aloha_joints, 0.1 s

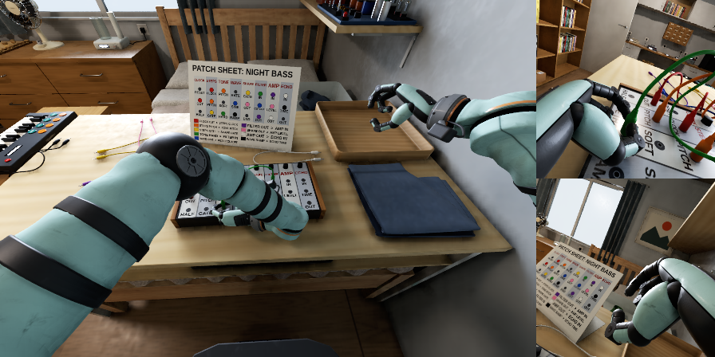R joints 35 70 -1 122 76 -54 62, 545 -240 1097, 44 52 -73, 83 6 55, 13, tips 14 22 91, 14 57 91, 5 37 62. L joints 111 2 -128 79 -139 136 7, 495 105 854, 76 50 -41, 53 -85 -6, 1, tips 18 -29 90, 19 -48 92, 6 -38 53. Torso joints 200. Base. Head -3 38. Camera 171 -5 1319, 67 -4 -74, -5 -100 1
[1.935, 0.031, -2.232, 1.373, -2.433, 2.369, 0.127, 0.01, 0.018, -0.029, 0.090, 0.019, -0.048, 0.092, 0.006, -0.038, 0.053, 0.616, 1.222, -0.022, 2.128, 1.333, -0.948, 1.078, 0.16, 0.014, 0.022, 0.091, 0.014, 0.057, 0.091, 0.005, 0.037, 0.062, 0.200, 0.000, 0.000, 0.000, -0.047, 0.655]

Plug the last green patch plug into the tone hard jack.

[1.944, 0.031, -2.229, 1.382, -2.430, 2.373, 0.128, 0.03, 0.017, -0.027, 0.090, 0.016, -0.049, 0.092, 0.006, -0.038, 0.053, 0.616, 1.223, -0.021, 2.130, 1.334, -0.949, 1.080, 0.16, 0.014, 0.022, 0.090, 0.014, 0.057, 0.091, 0.005, 0.037, 0.062, 0.200, 0.000, 0.000, 0.000, -0.045, 0.655]
